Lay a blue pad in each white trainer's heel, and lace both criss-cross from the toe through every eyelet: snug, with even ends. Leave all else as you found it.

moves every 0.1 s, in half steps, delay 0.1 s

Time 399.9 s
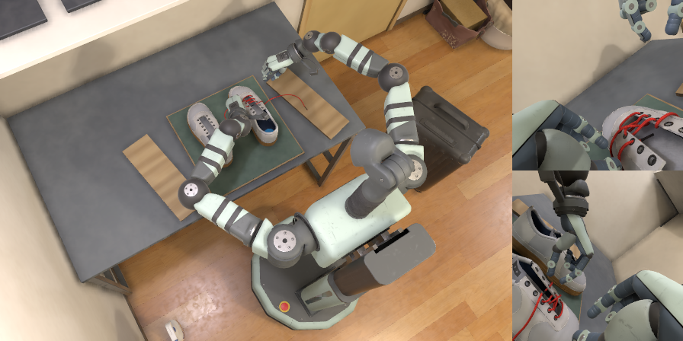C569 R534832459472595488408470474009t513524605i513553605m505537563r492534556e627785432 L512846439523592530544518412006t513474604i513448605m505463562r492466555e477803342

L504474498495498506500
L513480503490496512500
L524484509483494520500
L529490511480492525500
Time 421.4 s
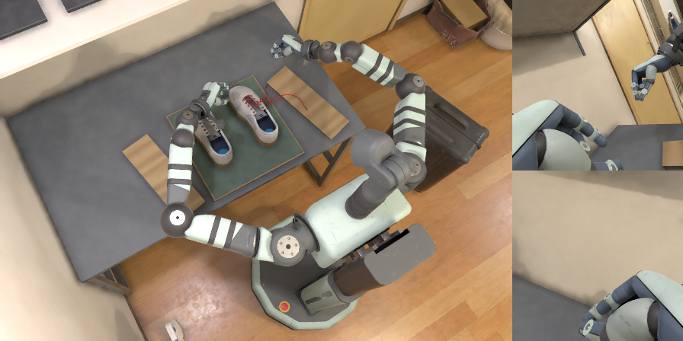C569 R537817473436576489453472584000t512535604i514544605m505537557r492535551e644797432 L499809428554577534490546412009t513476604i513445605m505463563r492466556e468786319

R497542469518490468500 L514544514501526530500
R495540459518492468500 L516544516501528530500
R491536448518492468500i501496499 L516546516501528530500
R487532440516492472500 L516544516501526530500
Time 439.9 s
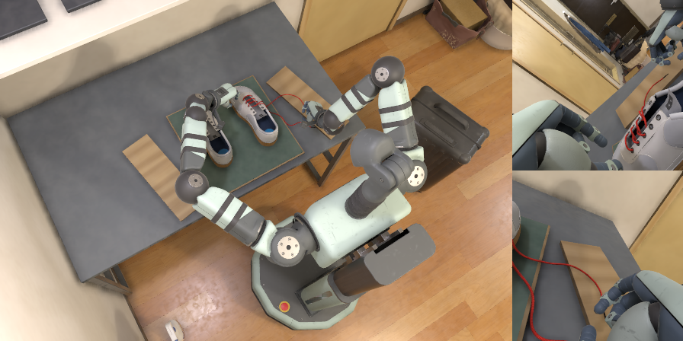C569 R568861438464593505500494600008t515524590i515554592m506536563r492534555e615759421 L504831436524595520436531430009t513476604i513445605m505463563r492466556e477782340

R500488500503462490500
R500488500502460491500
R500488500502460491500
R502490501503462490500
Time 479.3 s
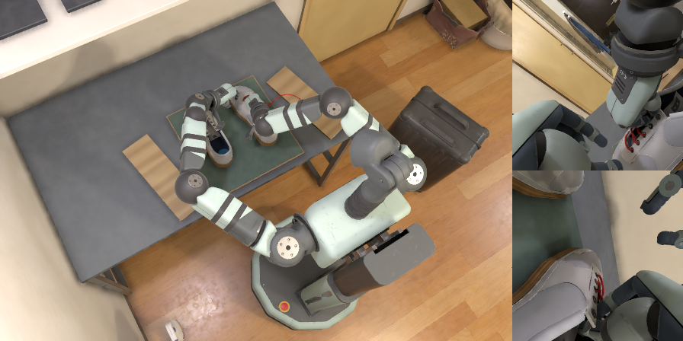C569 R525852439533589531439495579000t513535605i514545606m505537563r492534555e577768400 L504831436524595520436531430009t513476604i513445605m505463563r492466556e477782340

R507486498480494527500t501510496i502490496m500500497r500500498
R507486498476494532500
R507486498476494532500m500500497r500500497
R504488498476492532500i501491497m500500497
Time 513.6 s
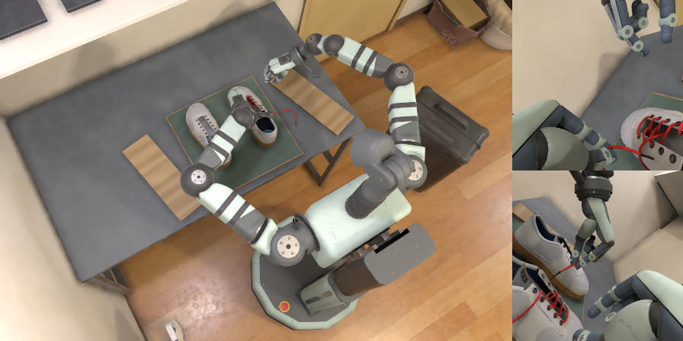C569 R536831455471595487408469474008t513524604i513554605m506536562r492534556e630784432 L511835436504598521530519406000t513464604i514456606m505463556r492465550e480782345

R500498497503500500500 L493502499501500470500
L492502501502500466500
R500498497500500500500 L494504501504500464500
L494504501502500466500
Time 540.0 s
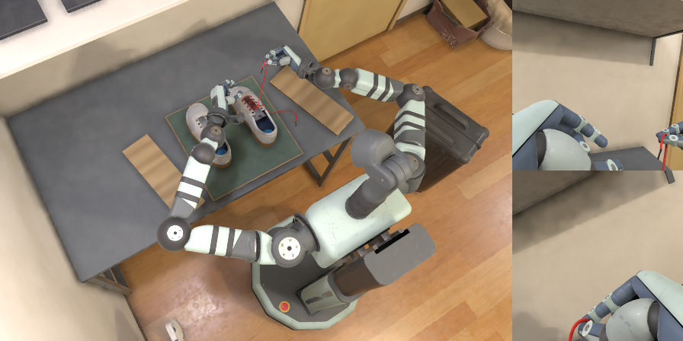C569 R530803459404524487482483597000t512534604i514541605m505537555r492535550e649809430 L506794425564548559551531420009t513476605i513446605m505464562r492466555e467783309

R519528518518490468500 L484534492501528530500
R515530513518492468500 L485536493503526528500
R514530509518492468500 L488534495503526528500
R512528505517490467500 L490536497501528530500e500506518
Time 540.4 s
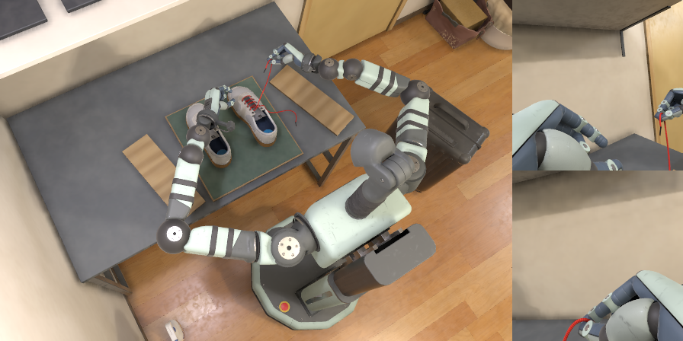C569 R533809463412545485473477593000t512534604i514541605m505537555r492535550e651804430 L502801423564559549530540413009t513476605i513446605m505464562r492466555e467785308

R512528502517490467500 L493534499501528530500e501506524
R510530500520490467500 L496534502501526530500
R508530499520490467500 L499532504501526530500
R509530495518490468500 L502534507501528530500
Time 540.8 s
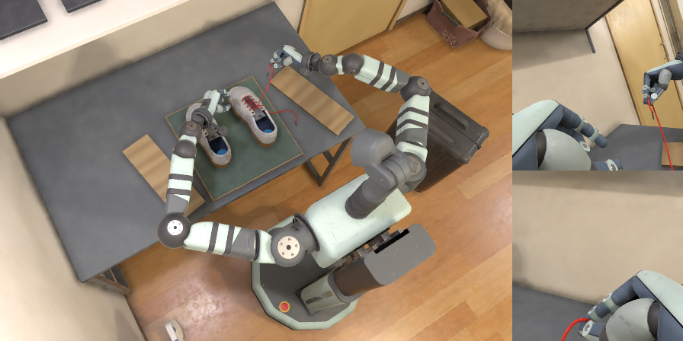C569 R536818464428568487459473587000t512534604i514541605m505537555r492535550e649799431 L500809423557573537501545411009t513476605i513446605m505464562r492466555e467786311

R508528491518490468500 L507534511501528530500
R505530488518490468500e472488508 L510534513501526530500
R501530480518490468500e469490506 L511534515503526528500
R499530473518490468500 L513536516501528530500
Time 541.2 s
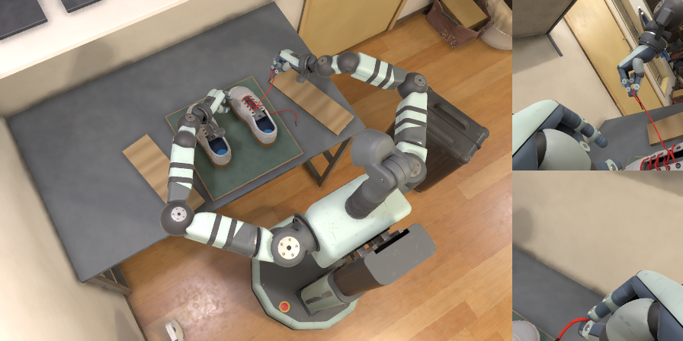C569 R538825462446584493446473580000t512534604i514541605m505537555r492535550e646795432 L501817426547583528474544414009t513476605i513446605m505464562r492466555e469784319

R493528461518492468500 L516534516503528531500
R491526451518492468500 L517532517501526530500
R487522440517492470500 L516534516503526528500
R486520439514492473500 L514532514501524527500
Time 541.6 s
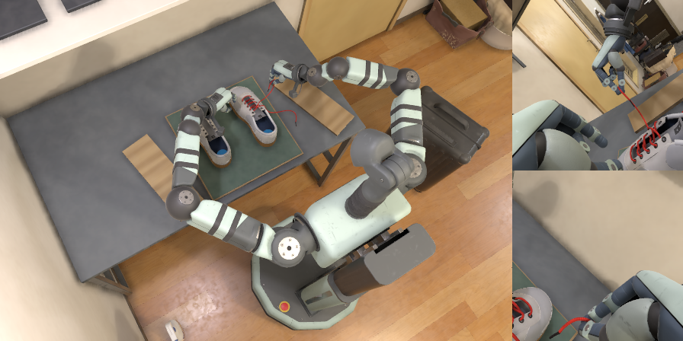C569 R537831454467594501436476573000t512534604i514541605m505537555r492535550e638792433 L503825429534592522449537422009t513476605i513446605m505464562r492466555e472781329

R486516447512494479500 L511524512501518521500
R491510464509496486500 L509514508501512514500
R497506482504498493500 L506506502502506507500
hold
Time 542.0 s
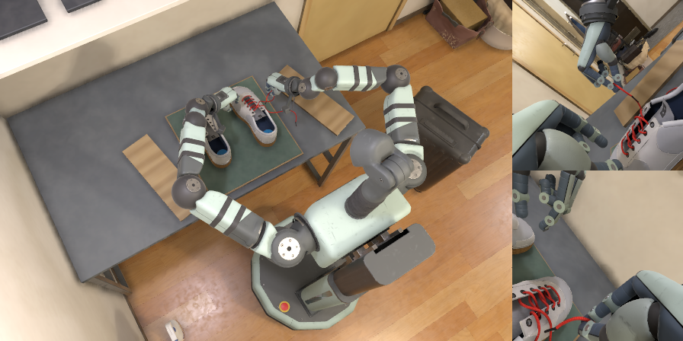C569 R534835446480598508430480568000t512534604i514541605m505537555r492535550e629787433 L505830432524595520436531430009t513476605i513446605m505464562r492466555e476778336

hold
hold
hold
hold
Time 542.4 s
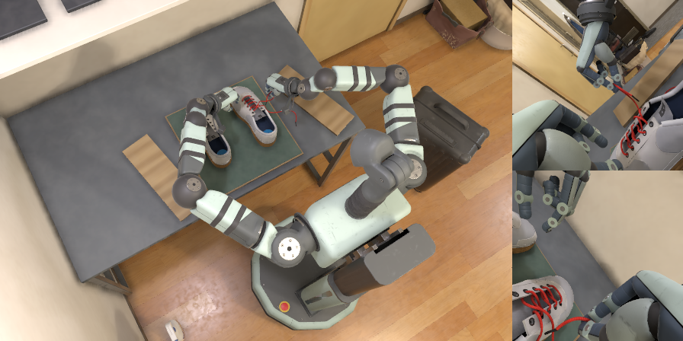C569 R534835445480598508430481568000t512534604i514541605m505537555r492535550e628787432 L505830432523595520435531430009t513476605i513446605m505464562r492466555e476778336

hold
hold
hold
hold
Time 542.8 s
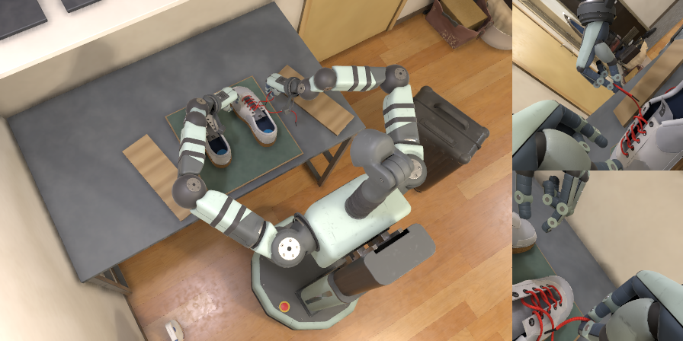C569 R534835445480598507430480568000t512534604i514541605m505537555r492535550e628787432 L505830432523595520436531430009t513476605i513446605m505464562r492466555e476778336

hold
hold
L503498500
hold
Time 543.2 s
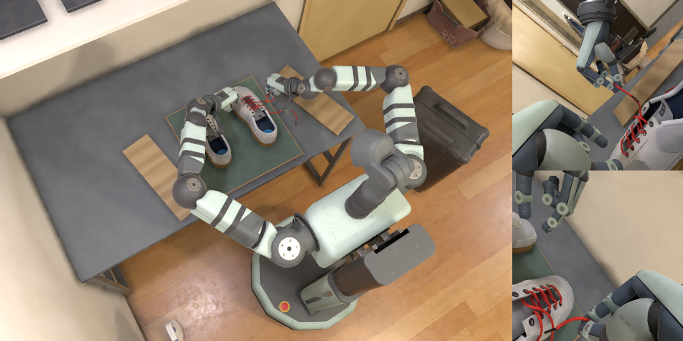C569 R534835445480598507430481568000t512534604i514541605m505537555r492535550e628787432 L505830432523595520436531430009t513476605i513446605m505464562r492466555e476778336

R501498498496500502500
R501498498492500504500
R500498500485502509500
R499498502480502512500e516522503
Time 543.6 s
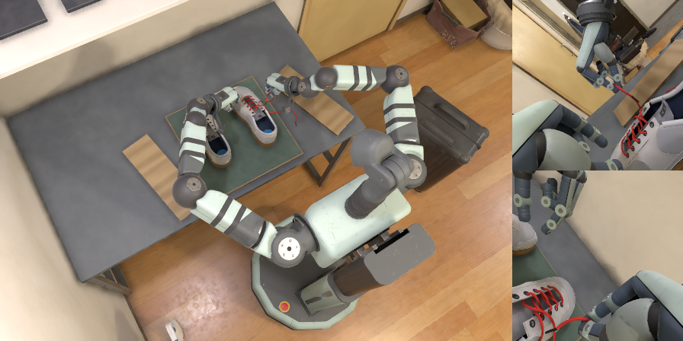C569 R534835445479598504430482569000t512534604i514541605m505537555r492535550e629787433 L505830432523595520436531430009t513476605i513446605m505464562r492466555e476778336

R499498502473502514500
R499500502473502514500
R499500502474502512500
R497502500478502511500
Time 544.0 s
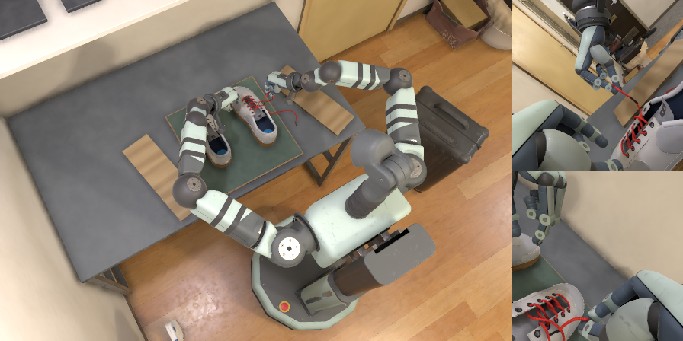C569 R533834446469594487433488573000t512534604i514541605m505537555r492535550e632791433 L505830432523595520436531430009t513476605i513446605m505464562r492466555e476778336

R500508500486502507500
R501510498495500503500
hold
hold
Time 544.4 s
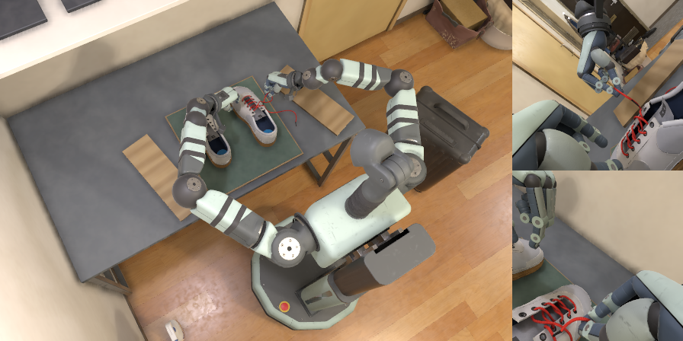C569 R533836446465591479434492574000t512534604i514541605m505537555r492535550e634794433 L505830432523595520436531430009t513476605i513446605m505464562r492466555e476778336

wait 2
R499500494
R498502490
R499504489
R498502490
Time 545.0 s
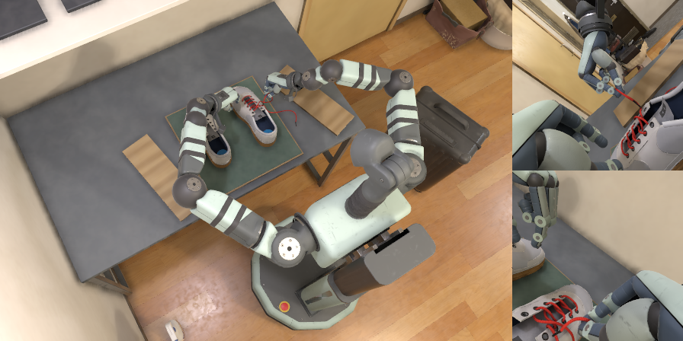C569 R532836445465591479434492574000t512534604i514541605m505537555r492535550e634794433 L505830432523595520436531430009t513476605i513446605m505464562r492466555e476778336

R498502493
hold
R501502498
R501502498
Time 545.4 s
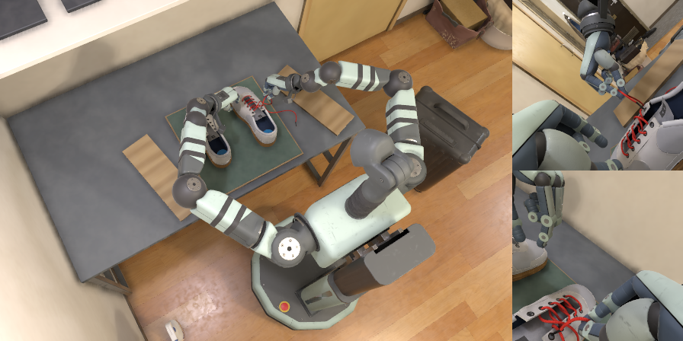C569 R532837444465591479434492574000t512534604i514541605m505537555r492535550e634794433 L505830432523595520436531430009t513476605i513446605m505464562r492466555e476778336

R500504497
R498506496
R499508494
R501506496
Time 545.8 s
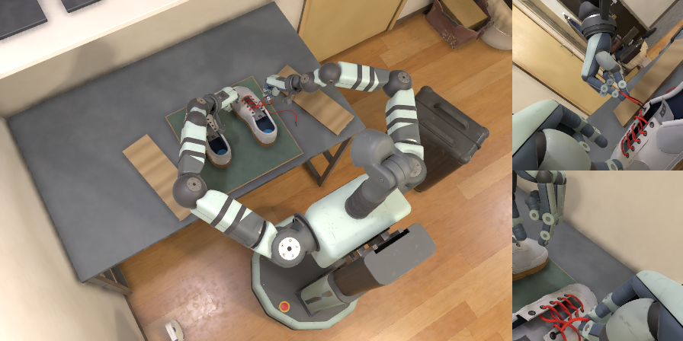C569 R531838444465591479434492574000t512534604i514541605m505537555r492535550e633795433 L505830432523595520436531430009t513476605i513446605m505464562r492466555e476778336

hold
R501500498
hold
hold
hold
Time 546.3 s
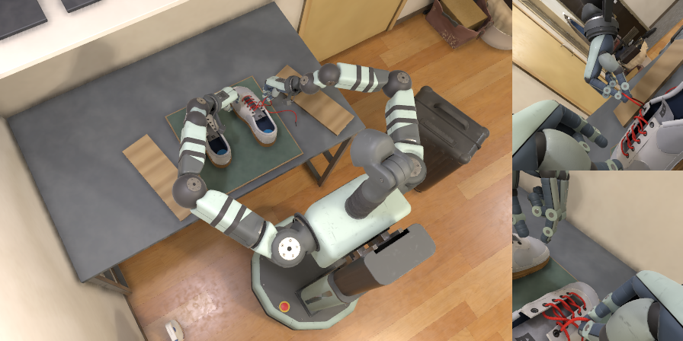C569 R531839443465591479434492574000t512534604i514541605m505537555r492535550e633795433 L505830432523595520436531430009t513476605i513446605m505464562r492466555e476778336

R503500503504498501500
R505504504509494502500
R508508506516488503500
R509512508520484504500
R509516508523482503500e523524501
